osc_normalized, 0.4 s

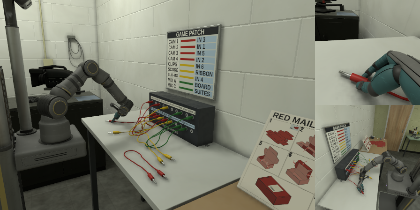R 436 266 11, -49 39 -78, 62 78 0, 3, tips 14 27 104, 13 49 105, 5 36 55. Base. Camera -21 -1065 459, 50 83 -24, 86 -51 1

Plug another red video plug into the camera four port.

[0.045, -0.056, 0.281, -0.028, 0.021, -0.270, 1.00, 0.001, -0.014, 0.002, 0.000, 0.020, 0.010, 0.000, 0.007, -0.009, 0.000, 0.000, 0.000]
